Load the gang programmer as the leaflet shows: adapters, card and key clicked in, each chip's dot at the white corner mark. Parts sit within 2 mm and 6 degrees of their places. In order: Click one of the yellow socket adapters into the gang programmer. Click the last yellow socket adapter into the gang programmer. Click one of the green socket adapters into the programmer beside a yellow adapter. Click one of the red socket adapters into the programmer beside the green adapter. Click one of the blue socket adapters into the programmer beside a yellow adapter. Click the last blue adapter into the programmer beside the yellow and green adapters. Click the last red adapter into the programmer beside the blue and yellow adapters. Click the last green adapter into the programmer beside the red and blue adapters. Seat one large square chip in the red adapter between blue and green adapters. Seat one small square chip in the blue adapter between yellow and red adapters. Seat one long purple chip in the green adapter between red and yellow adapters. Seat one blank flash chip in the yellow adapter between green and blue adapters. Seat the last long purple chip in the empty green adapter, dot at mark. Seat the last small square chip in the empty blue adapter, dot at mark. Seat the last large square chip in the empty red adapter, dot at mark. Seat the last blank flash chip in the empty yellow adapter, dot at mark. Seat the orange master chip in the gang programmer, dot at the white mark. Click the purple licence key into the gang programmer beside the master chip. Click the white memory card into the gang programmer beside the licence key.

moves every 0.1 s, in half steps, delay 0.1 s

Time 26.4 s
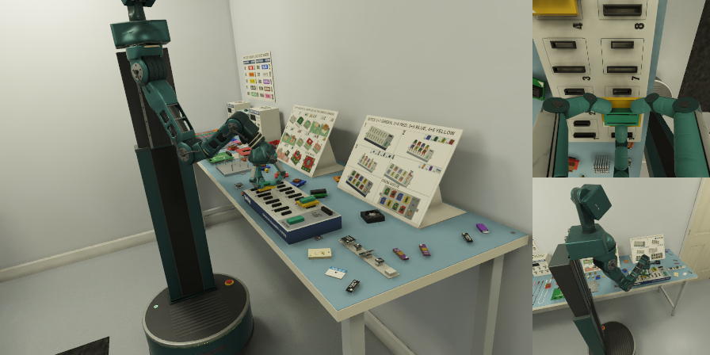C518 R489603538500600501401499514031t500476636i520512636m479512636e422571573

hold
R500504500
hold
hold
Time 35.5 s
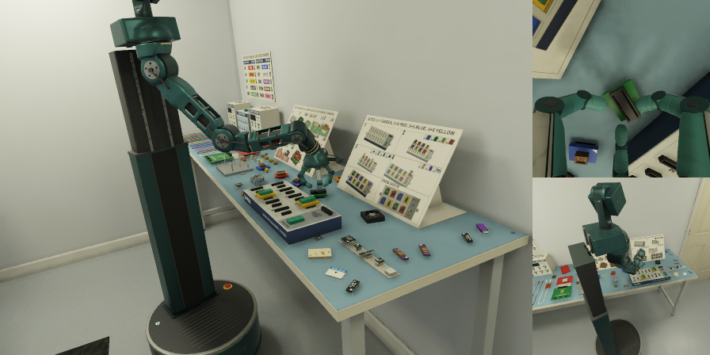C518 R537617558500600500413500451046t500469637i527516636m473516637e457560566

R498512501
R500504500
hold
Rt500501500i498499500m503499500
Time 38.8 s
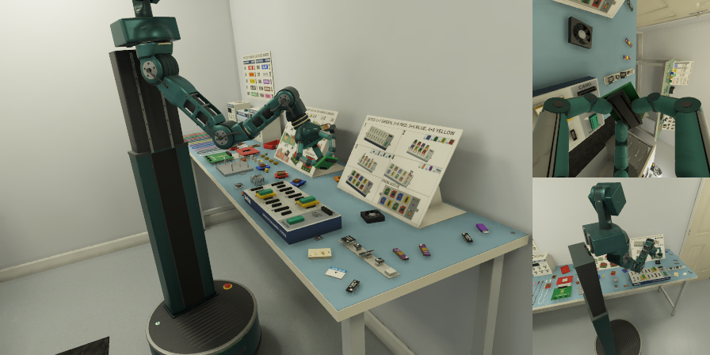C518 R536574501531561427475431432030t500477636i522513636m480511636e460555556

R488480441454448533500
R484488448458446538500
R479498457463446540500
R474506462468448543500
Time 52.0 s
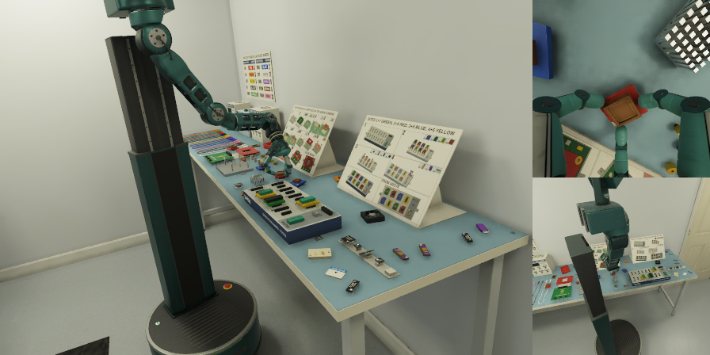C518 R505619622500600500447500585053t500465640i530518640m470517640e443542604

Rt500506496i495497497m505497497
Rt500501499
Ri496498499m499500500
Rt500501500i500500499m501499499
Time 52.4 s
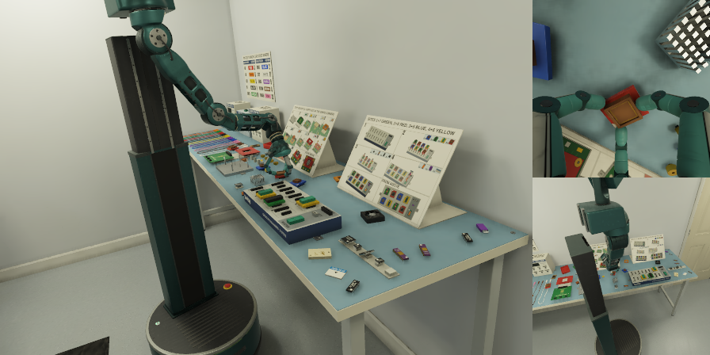C518 R505620622500600500447500585048t500466638i527515637m472516637e443542604

Rt500504499i498499498m503498498
hold
Rt500505497m504497498
hold
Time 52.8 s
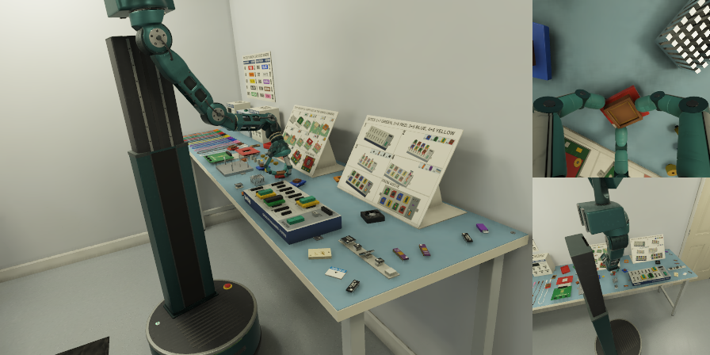C518 R505620622500600500447500585047t500466639i526515636m472516636e443542604

hold
R500492500
R500480500
R499460498
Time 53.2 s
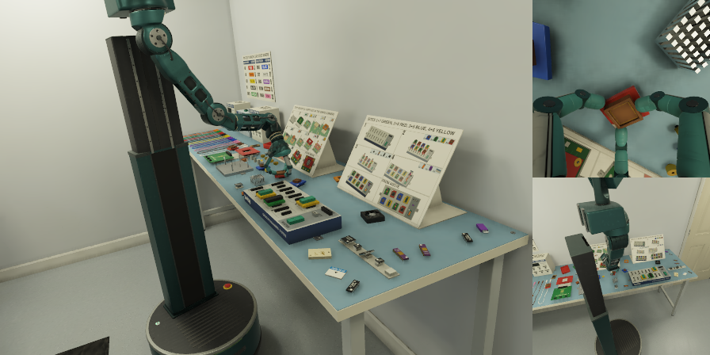C518 R505619622500600500447500585047t500466639i526515636m472516636e442542604

R499444492500498500500
R496444465504490505500
R490454434508478512500
R480466405510468511500
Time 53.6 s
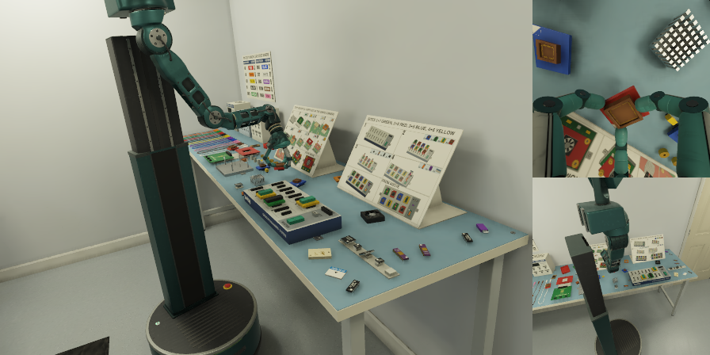C518 R505609619499600501444498583047t500466639i526515636m472516636e439545600

R474476388509462507500
R465480381508460504500
R462480384503460497500
R460476391497462491500
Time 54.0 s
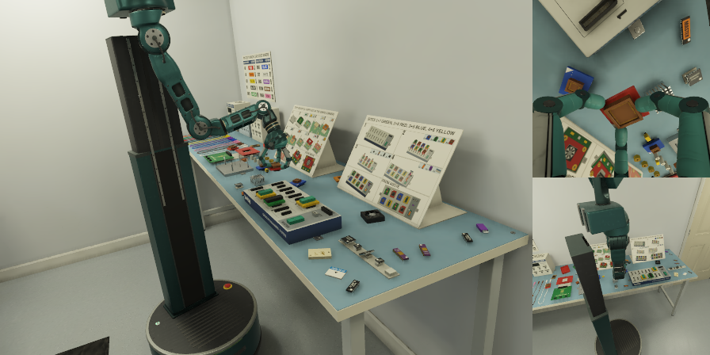C518 R498603596491599508425488565047t500466639i526515636m472516636e427551586

R460474402494466487500
R467478425492474490500t500505497i499499500m503497499
R477482447493482492500i499499500m503497499
R488490472494490496500i499499500m503497499
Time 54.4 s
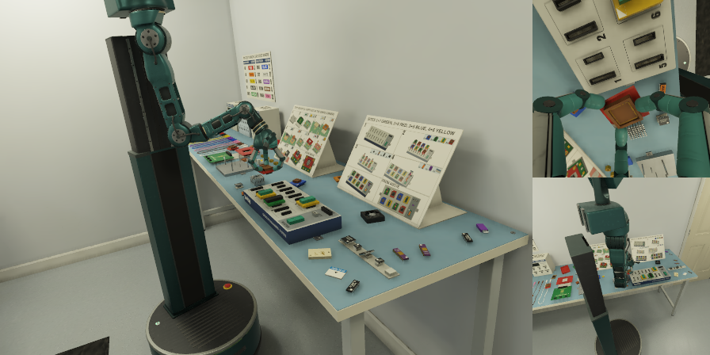C518 R490597575498600503410497544047t500466638i526515636m472516636e411554580

R496498489497496499500i499499500m503497499
R499500498i499498500m503496499
Rm503496499
Ri499498500m503496499
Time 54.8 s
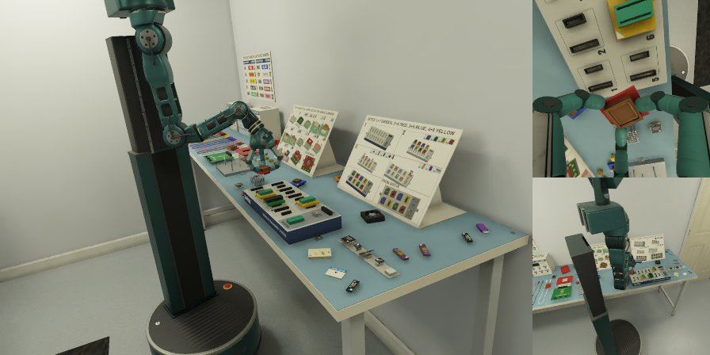C518 R488596571500600501408499540047t500466638i526515636m472516636e408554580

Rm503496498
Rm503496498 B501500499
Ri499498499m503496499 B508500494
Rm503496499 B520500484
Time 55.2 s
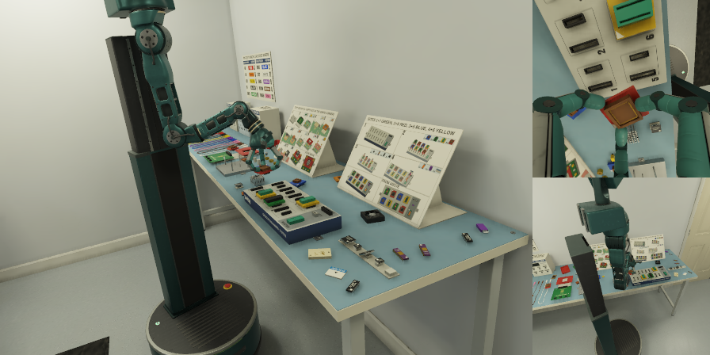C518 R488596571500600501408499540047t500466638i526515637m472516636e408554579

R503502497500500500500i499498499m503496499 B534499474
R505502490i499499499m503496499 B546499467
Ri499499499m503496499 B555498462
R504502492i499499500m503496499 B559498457
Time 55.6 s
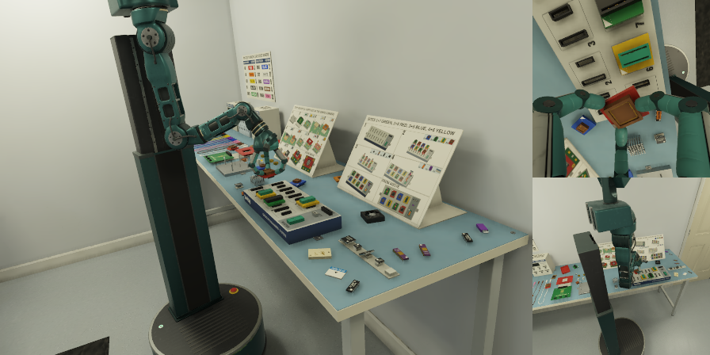C518 R494596554500600500412500547047t500466638i526515636m472516636e415554567

Ri499499500m503496499 B559498456
Ri499499500m503496499 B554498460
Ri499498499m503496498 B546499465
Ri499498499m503496498 B535499473
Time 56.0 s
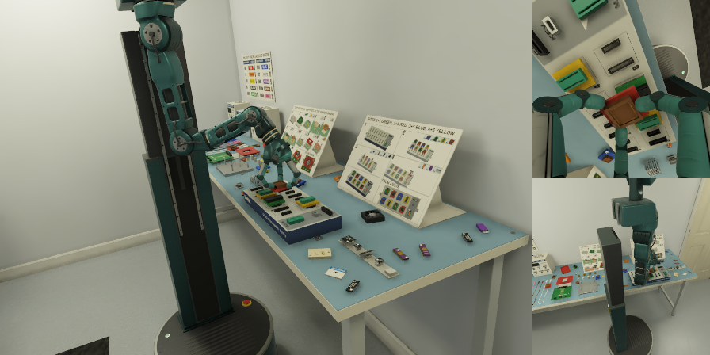C518 R502596518500600501418499558047t500466638i526515637m472516637e425554543

Ri499498499m503496499 B522500482
R498498507i499498499m503496499 B509500493
Ri499498499m503496499
Ri500498500m503496499
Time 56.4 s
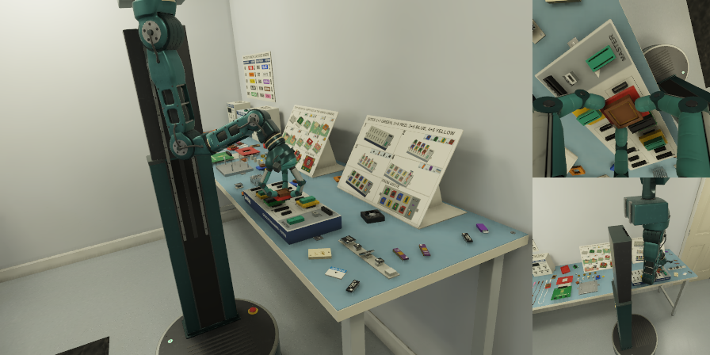C518 R504596503500600501422499562047t500466638i526515636m472516636e428554533

Ri500499500m503496499
Ri500499500m503496499
Ri499498499m503496498
Ri499498499m503496498
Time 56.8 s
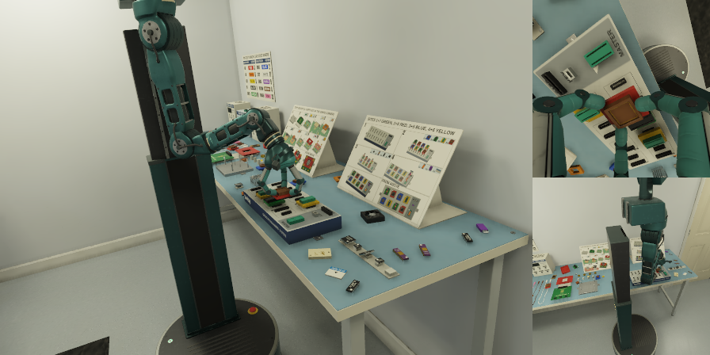C518 R503596505500600501422500562047t500466638i526515636m472516637e428554533

Ri499498499m503496498
Ri500498500m503496499
Ri500498500m503496499
Ri500498500m503496499
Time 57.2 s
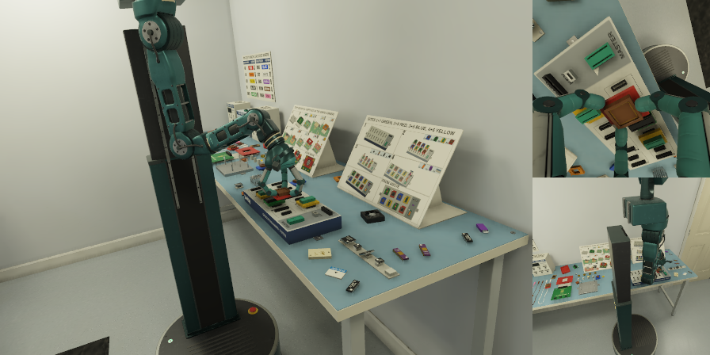C518 R503596504500600501422500562047t500466638i526515636m472516636e428554533

Ri499498499m503496499
Ri499498499m503496499
R500502500i499498499m503496499
R499504503i500498500m503496499
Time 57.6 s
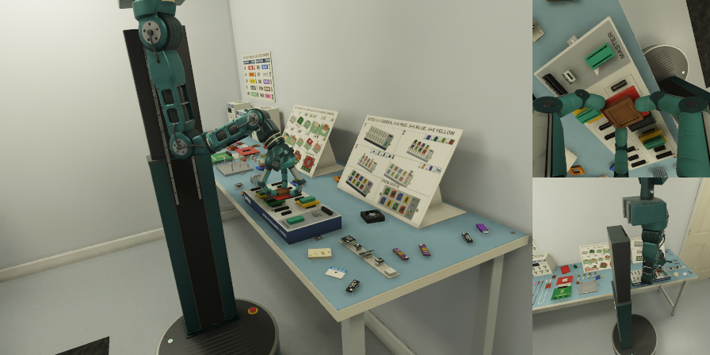C518 R503596504500600501422500562047t500466638i526515636m472516636e428554533

R499512503i500498500m503496499
R501522502501498502500i500498500m503496499
R500530500i499498499m503496499
R500532500i499498499m503496499
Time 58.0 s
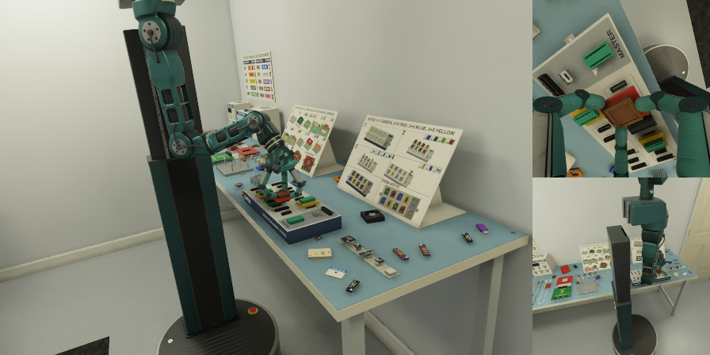C518 R503599504499600501422499562047t500466638i526515637m472516637e428554533

R498528501i499498499m503496499
R499520503i500498500m503496499
R500510500i500498500m503496499
Ri500498500m503496499
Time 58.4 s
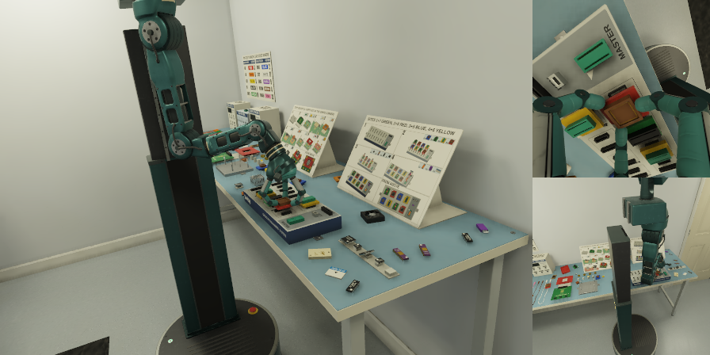C518 R503605505499600501421499562047t500466638i526515636m472516637e427554533

Ri499498499m503496498
Ri499498499m503496498
Ri499498499m503496498
Ri500498499m503496499
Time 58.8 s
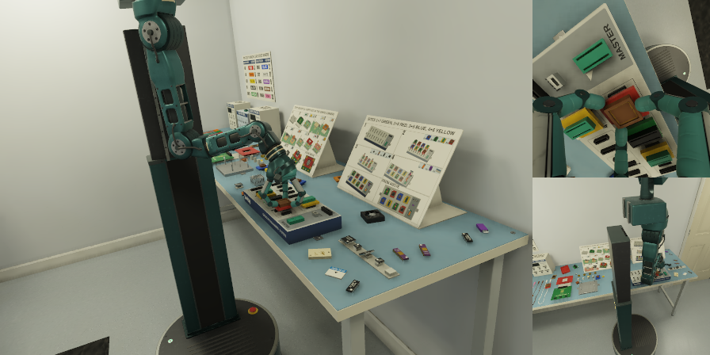C518 R503605504499600501421499562047t500466638i526515636m472516636e427554533

Ri500498499m503496499
Ri500498500m503496499
Ri500498500m503496499
R500502500499502498500i500498500m503496499
R498504501i499498500m503496499
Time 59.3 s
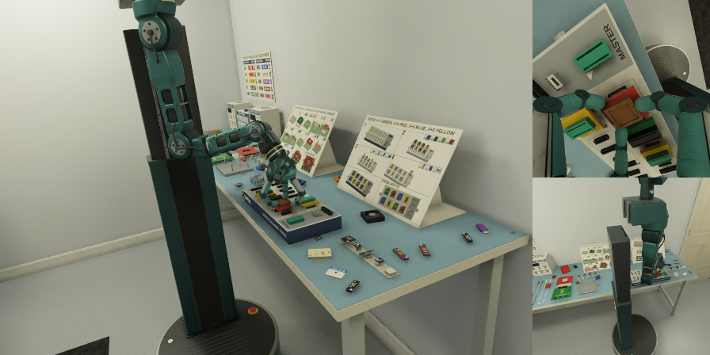C518 R503605504499600501421499562047t500466638i526515636m472516636e427554533

R498504501i499498500m503496499
R500504500i499498500m503496499
R500504500i499498499m503496499
R500504500i500498499m503496499
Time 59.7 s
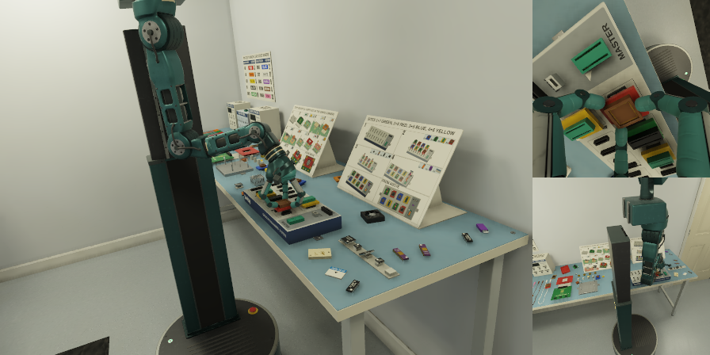C518 R503606504500600501422500562047t500466638i526515637m472516637e426554533

R500504500i500498499m503496499
R500506500i500498500m503496499
R499508503i500498500m503496499
R498510501i500498500m503496498
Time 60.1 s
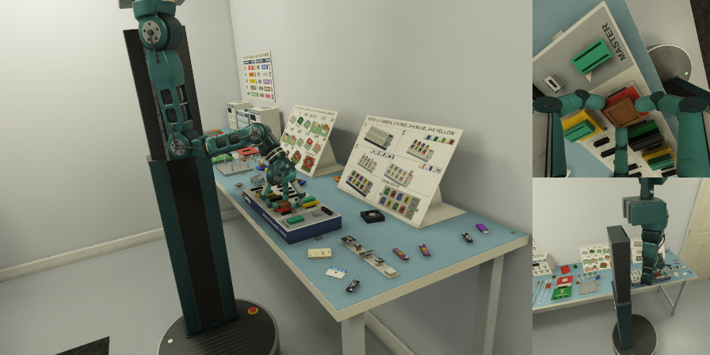C518 R503607504500600501422500562047t500466638i526515636m472516637e426554533

R498514501500500500500i500498500m503496498
R497516499i500498500m504496498
R500520500i500498500m504496499
R500524500i500498501m504496500
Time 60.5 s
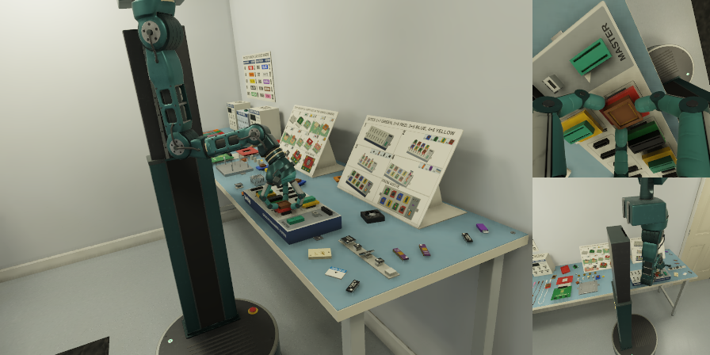C518 R503608504501600500422501563047t500466637i526515635m472516635e426554534

R503526501t500504499i498499500m505497500
R503530501
R503532501
R500528500
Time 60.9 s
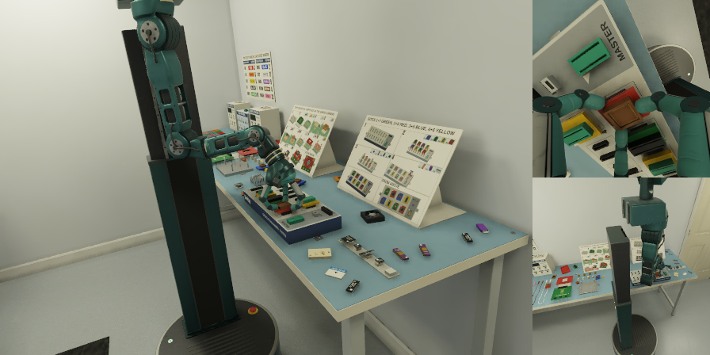C518 R503609504502600500422501563047t500466637i525515633m472516634e426554533

hold
R500526500
hold
hold
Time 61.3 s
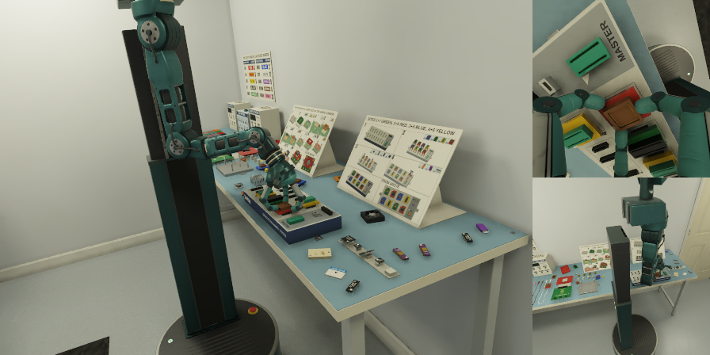C518 R503610504501600500422501563047t500466637i525515633m472516633e426554533

R500518500
R500508500
R500498500
R500490500t500503499m503498501
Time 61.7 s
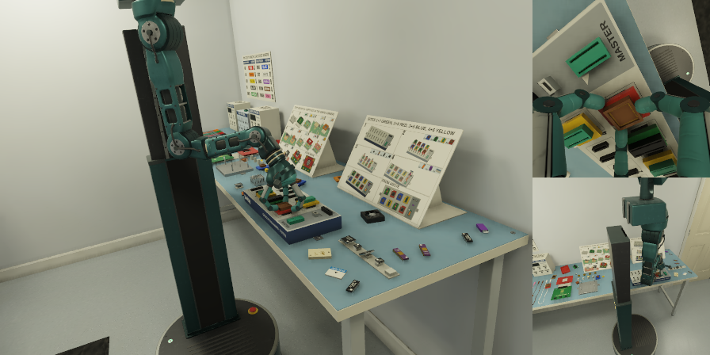C518 R503609504500600501422500563047t500466638i525515634m472516634e426555533

R500490500t500501499i499500499m501499499
Rt500499501i500500499m500500499
Ri501501501m499500500
Rt500498503i502501503m499501502
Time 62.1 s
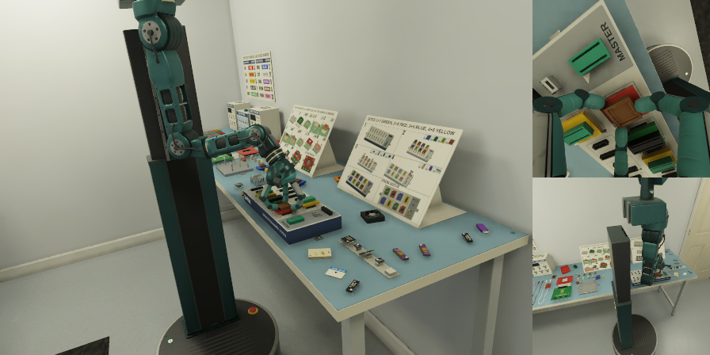C518 R503608504500600501422500562048t500465638i526515634m472516636e426555533

hold
R500502500
hold
hold
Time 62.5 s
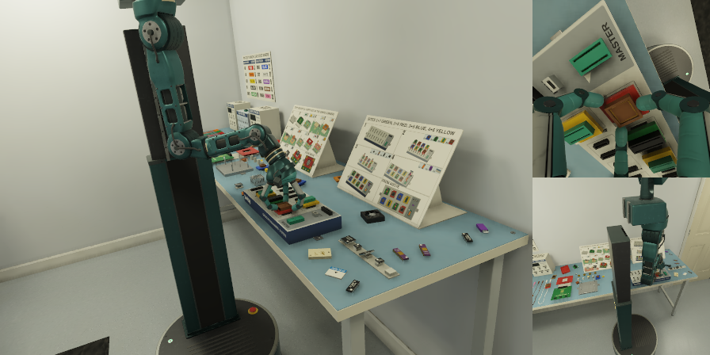C518 R503608504500600500422500562051t500464641i528516637m470517638e426554533

hold
Ri501501502m499500502
R500500500t500501500i502501502
Ri502501502
Rm500500501
Ri502501501m500500501
R500498500i502501502
R500488500
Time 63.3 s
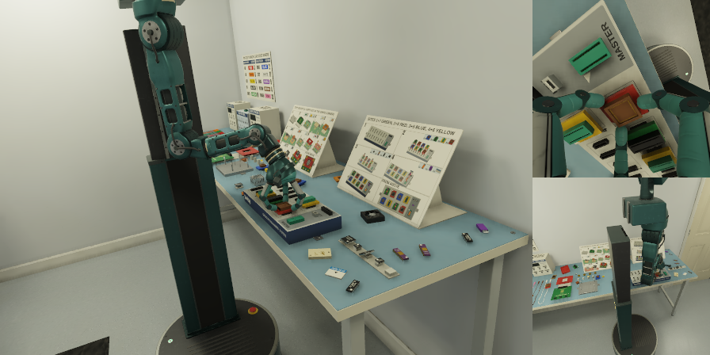C518 R503608504500600500422500562052t500465641i529517639m470517640e426554533

R503476501t500502497i498499497m502499497
R511464513503504503500t500506496i496498496m504498497
R522458533506510506500t500505496m504498497
R542474566511520509500i497498499m503498499
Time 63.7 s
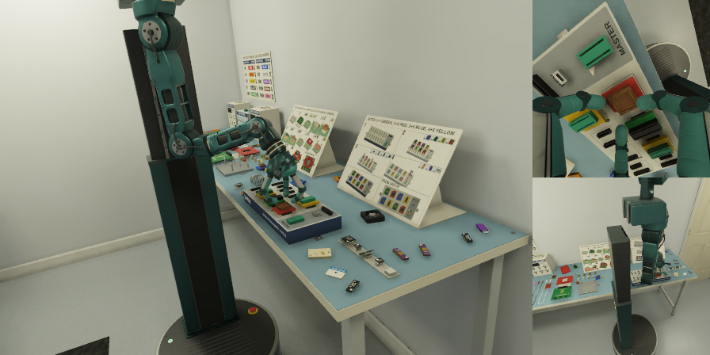C518 R505602507499600502423498564047t500469638i528516637m472516637e428554533

R557496597513528512500
R560508611511534513500
R557510616506536511500i495497497m505497497
R551510618500536506500t500499500i500500499m500500499
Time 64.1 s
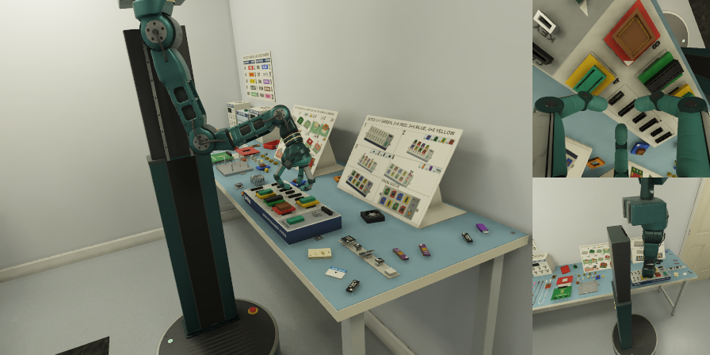C518 R516601528492599511440487579042t500470636i525515637m475515637e443553534

R544508620494538502500i498499499m502499499
R537506618490538497500t500501500i502501501m498501501
R530506610487534492500
R521510590487526492500
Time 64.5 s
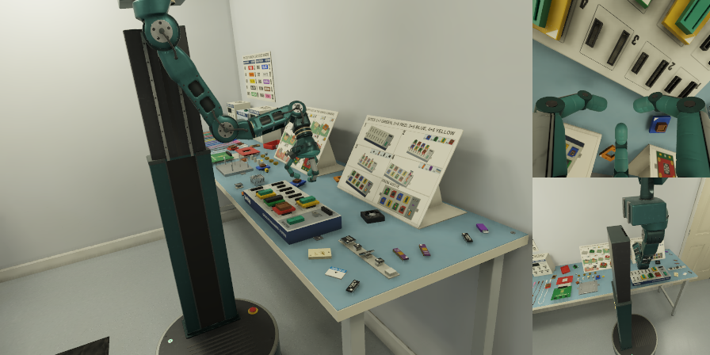C518 R526602554494600507464491593040t500470637i524514636m476514636e459547544

R512512564489518491500
R505512534495510493500
R500510513499506496500
R499506503
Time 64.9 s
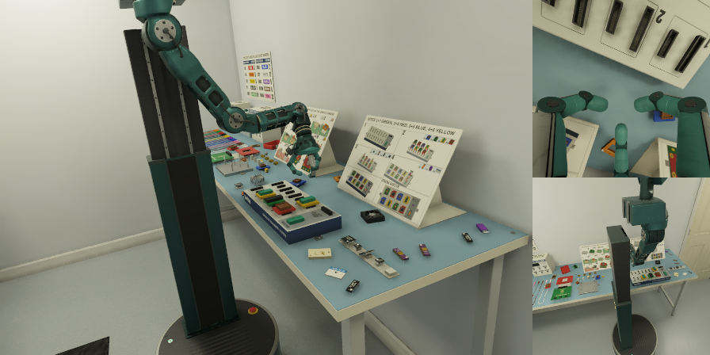C518 R529605565500600500476500597041t500471637i525514636m475514636e465542554

R500502500
hold
hold
B496500502
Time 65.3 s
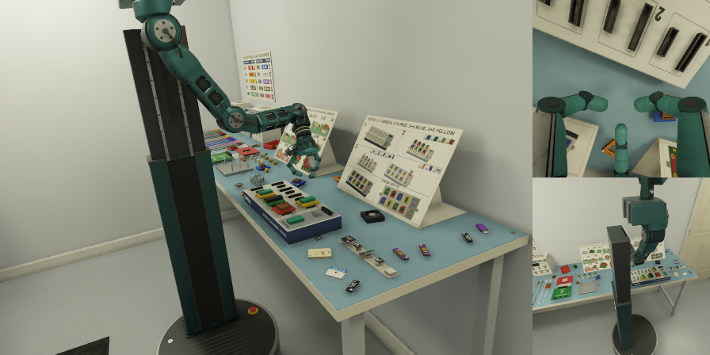C518 R529606566500600500476500597041t500471637i525514636m475514636e465541554

B483500508
B468500517
B458499522
R494498515 B459499522
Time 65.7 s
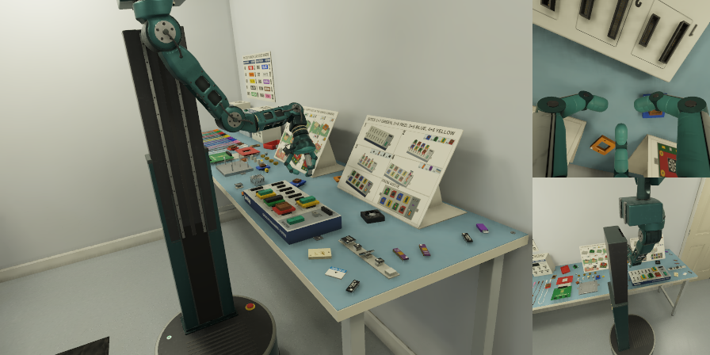C518 R525606576500600501474499596041t500471637i525514636m475514636e463542561

B469499516
R502500495 B485500507
hold
hold
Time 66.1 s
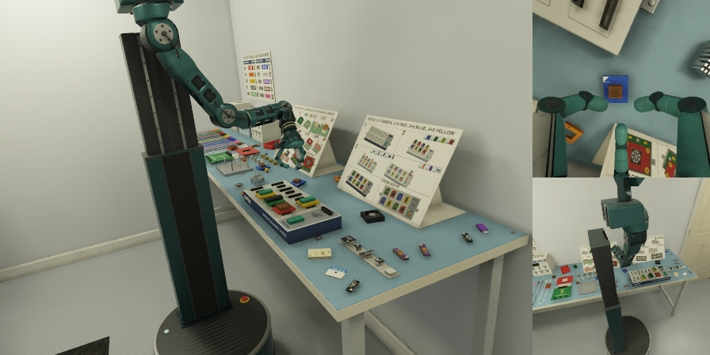C518 R518605595501600499469502595041t500471637i525514636m475514636e457541576

hold
hold
hold
hold
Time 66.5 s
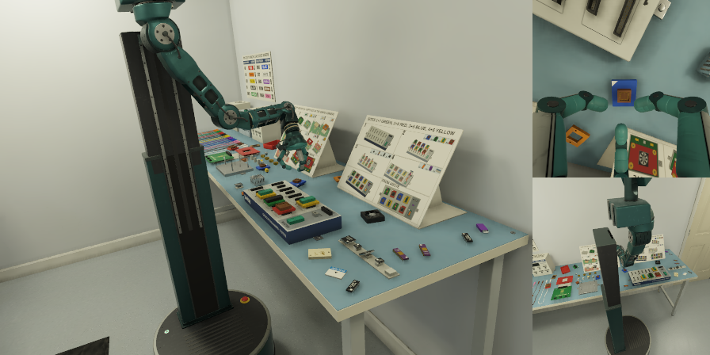C518 R520606591500600500470500595041t500471637i525514636m475514636e457541576

hold
hold
hold
hold
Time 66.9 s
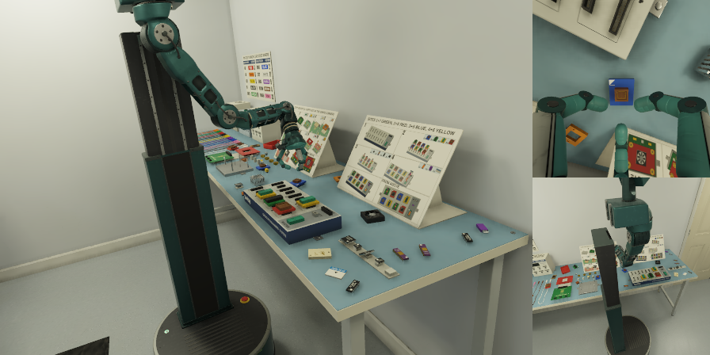C518 R520606592500600500470500595041t500471637i525514636m475514636e457541576

hold
hold
R500502500
R501506497
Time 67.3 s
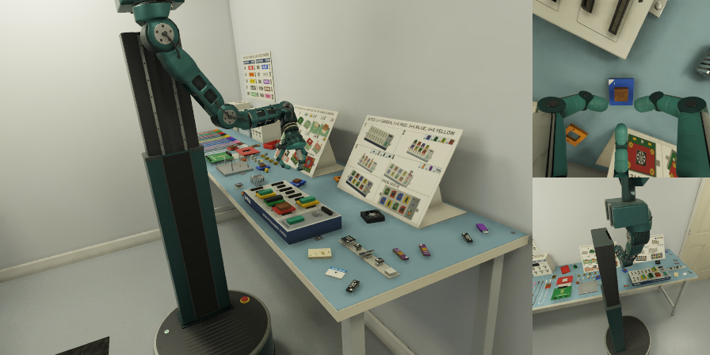C518 R519606592500600500470500595041t500471637i525514636m475514636e457541576

R502510495
R501518497
R500526500
R498528501
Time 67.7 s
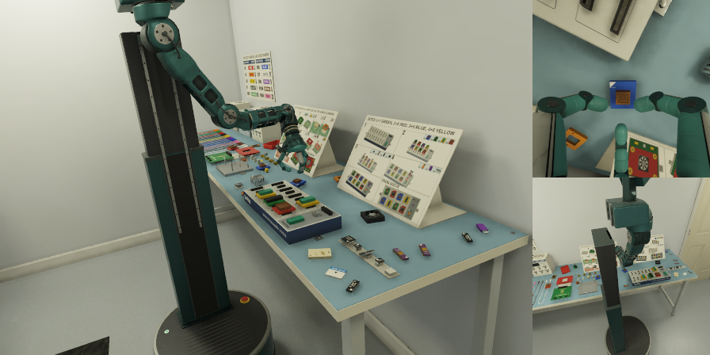C518 R520609591500600500470500595041t500471637i525514636m475514636e458541576

R497526499
R499522498
R500514500
R500506500
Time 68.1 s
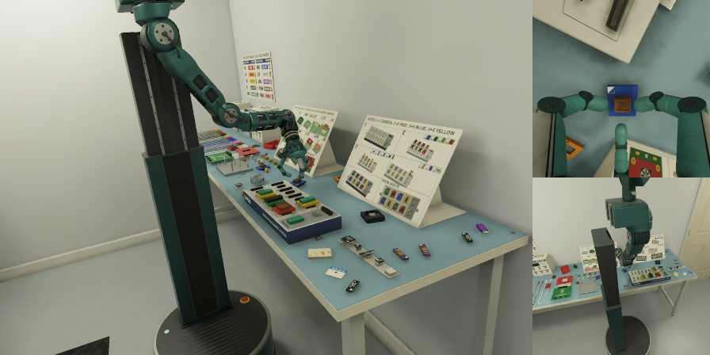C518 R520614591500600500470500595041t500471637i525514636m475514636e458541576

R500502500
hold
R500500500501500502500
hold
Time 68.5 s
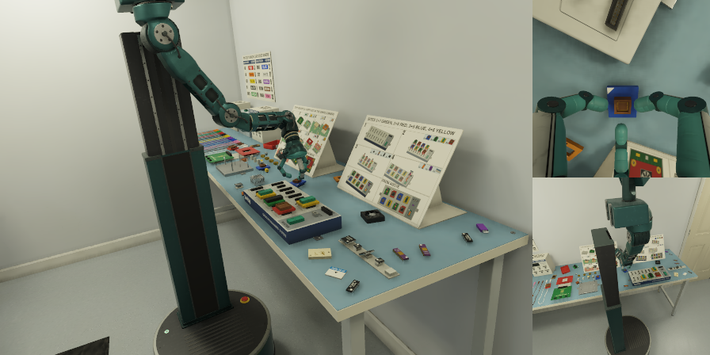C518 R520615591500600500470500595041t500471637i525514636m475514636e459540576

hold
hold
R498510501
R499518503
R499522503
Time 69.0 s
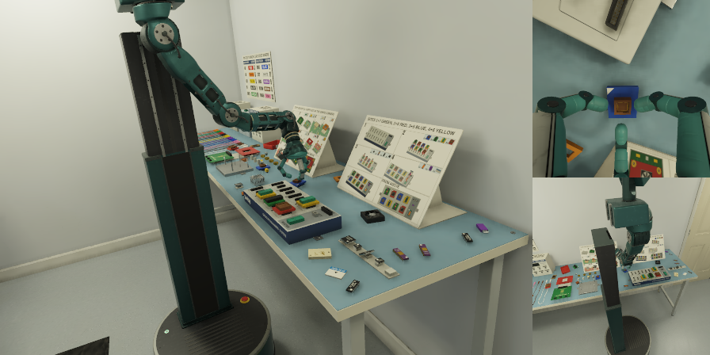C518 R519616591499600500470500595041t500471637i525514636m475514636e459540577

R499522503499500498500
hold
R500502500
hold
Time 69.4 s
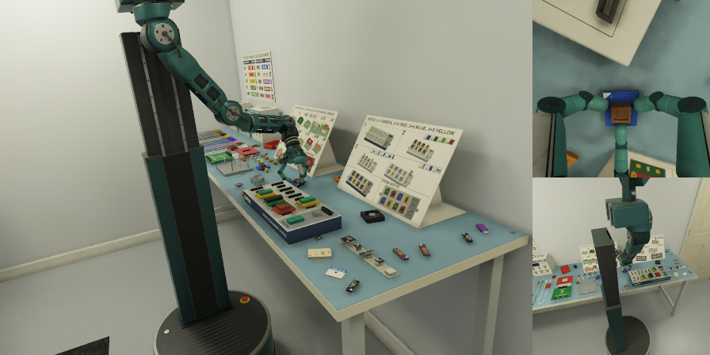C518 R519620592500600500470500595041t500471637i525514636m475514636e460539578

Rt500504500i498499500m502499500
Rt500506500i496498500m504498500
hold
Rt500504500i496498500m504498500
Ri496498500m504498500
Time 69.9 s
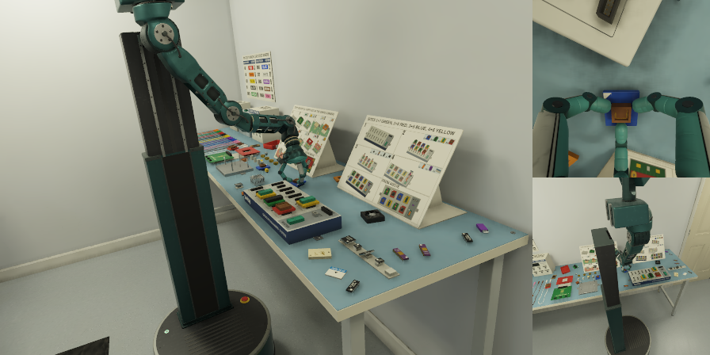C518 R519620592500600500470500595033t500476637i522513636m478513636e460539578

Rt500498500i499500500m500500501
Rt500500499i498499499m502499499
Rt500501498i497498498m502499498
Rt500503498m503498498
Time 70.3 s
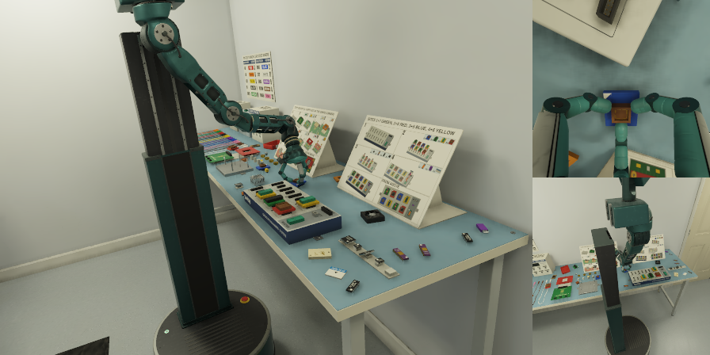C518 R519620592500600500470500595031t500476637i520512636m480512636e460539578

Rt500502499m502499499
R500500500i498499499m501499500
hold
hold
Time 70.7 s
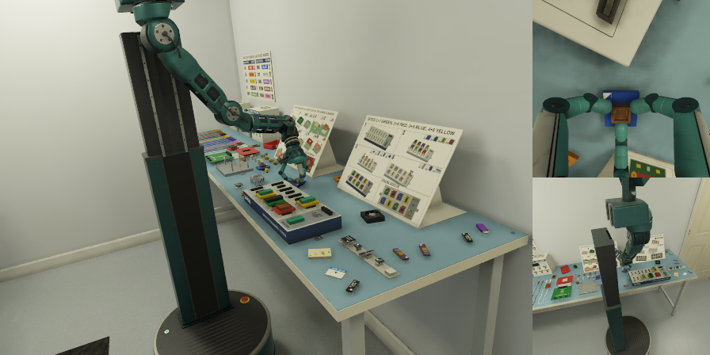C518 R519620592500600500470500595029t500477636i520511636m481511635e460539578

R500492500
R500480500
R500460500
R502442499502502499500
